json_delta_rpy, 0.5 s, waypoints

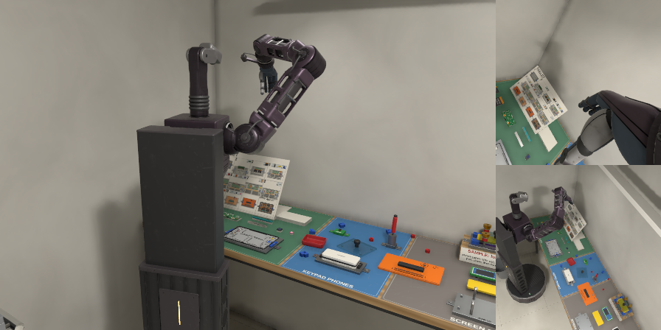R 438 -137 613, 0 0 -100, 100 0 0, 81, tips 13 -10 103, 18 89 104, 3 90 105, -11 90 102, -24 88 86. Base. Camera -1149 -466 754, 93 23 -27, 24 -97 1

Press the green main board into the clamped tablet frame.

{"arm": {"position": {"x": -1.5, "y": -0.5, "z": 0.6}, "rotation": {"roll": 0.0, "pitch": -0.1, "yaw": 0.0}}, "base": {"forward": 57.0, "left": 3.4, "turn_left": 0.3}}
